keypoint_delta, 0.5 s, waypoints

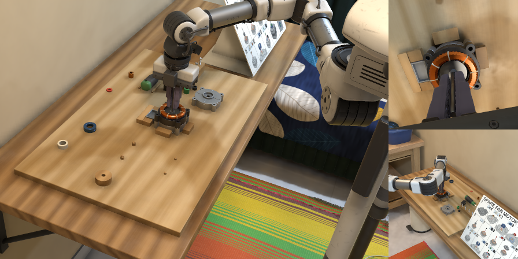R 18 805 1175, 0 100 0, 92 0 -39, 8. Base. Camera 898, 6 60 80, 100 -9 0

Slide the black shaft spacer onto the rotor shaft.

R500490500486500506514500494 B500500500
